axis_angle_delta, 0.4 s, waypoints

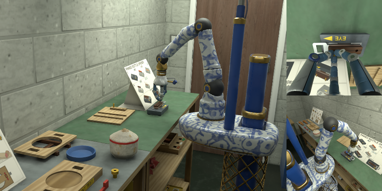R 406 -104 80, 2 0 -100, 47 88 1, 1, tips 0 -9 147, 8 4 147, -7 4 148. Base. Camera -245 1772 619, 36 -90 -26, -92 -38 3

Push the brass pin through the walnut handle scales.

position: 0.2 -0.1 -0.4; rotation: -0.48 -0.83 -0.28 0.1; gripper: 0.0; thumb: 0.0 0.4 -0.2; index: -1.0 -0.4 -0.5; middle: 0.9 -0.3 -0.4
base: 0.0 0.0 0.0
